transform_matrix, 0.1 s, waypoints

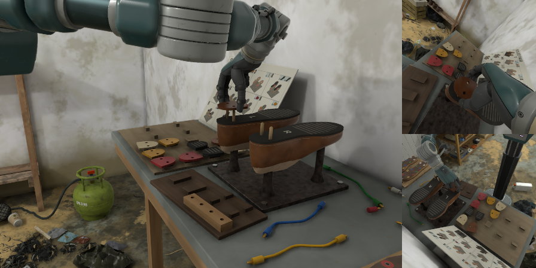R 537 -147 1019, -2 1 -100, 5 100 1, 58, tips 15 10 125, 24 83 125, 6 83 125, -10 41 59, -22 40 53. Base. Camera 51 -860 1226, 46 83 -32, 87 -49 0
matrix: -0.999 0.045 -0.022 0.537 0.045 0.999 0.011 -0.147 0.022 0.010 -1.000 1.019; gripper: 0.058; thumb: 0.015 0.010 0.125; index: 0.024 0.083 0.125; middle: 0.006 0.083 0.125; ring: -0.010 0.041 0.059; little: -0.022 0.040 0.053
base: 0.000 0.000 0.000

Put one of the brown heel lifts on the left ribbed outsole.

matrix: -0.998 0.045 -0.039 0.537 0.044 0.999 0.015 -0.146 0.040 0.013 -0.999 1.013; gripper: 0.044; thumb: 0.015 0.017 0.124; index: 0.024 0.080 0.125; middle: 0.006 0.081 0.125; ring: -0.010 0.042 0.058; little: -0.021 0.040 0.053
